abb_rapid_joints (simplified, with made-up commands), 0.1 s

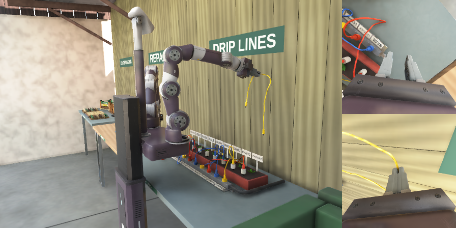R joints 16 -13 8 108 60 16 14, 521 -266 598, 94 -3 -35, 35 20 91, 4. L joints 59 19 26 107 0 41 -29, 220 447 187, -11 -18 -98, -50 86 -10, 32. Torso joints 785. Base. Camera -533 -1300 636, 44 88 -17, 89 -46 -4
T_ROB_R: MoveAbsJ [16.3,-13.1,8.2,107.7,59.6,16.0,14.1], v10, fine, tool0;
T_ROB_R: g_MoveTo 3.5;
T_ROB_L: MoveAbsJ [58.9,18.8,25.6,106.9,0.2,40.8,-29.2], v10, fine, tool0;
T_ROB_L: g_MoveTo 32.5;
Set_torso [785.4];
Set_base [0.0,0.0,0.0];

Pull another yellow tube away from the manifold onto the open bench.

T_ROB_R: MoveAbsJ [16.7,-14.2,8.2,108.4,59.8,16.4,13.9], v100, fine, tool0;
T_ROB_R: g_MoveTo 0.1;
T_ROB_L: MoveAbsJ [59.6,18.3,25.7,107.4,0.3,40.5,-29.9], v100, fine, tool0;
Set_base [-24.9,0.1,0.1];
